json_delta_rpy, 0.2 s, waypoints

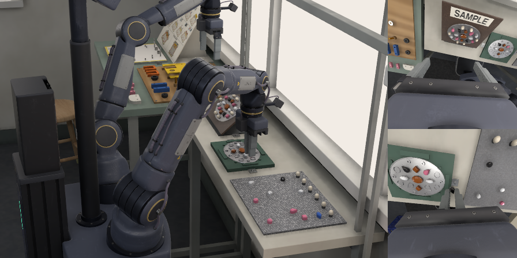R 460 -41 61, 0 0 -100, 8 -100 0, 11. L 491 351 259, 0 0 -100, 0 -100 0, 110. Base. Camera -297 -1476 857, 34 85 -41, 93 -37 1

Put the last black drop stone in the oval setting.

{"right": {"position": {"x": -4.6, "y": 33.2, "z": -0.8}, "rotation": {"roll": 0.1, "pitch": 0.1, "yaw": 9.7}, "grip": 0.00}, "left": {"position": {"x": 0.2, "y": 0.1, "z": -0.1}}, "base": {"forward": 0.1, "left": 0.0, "turn_left": 0.0}}
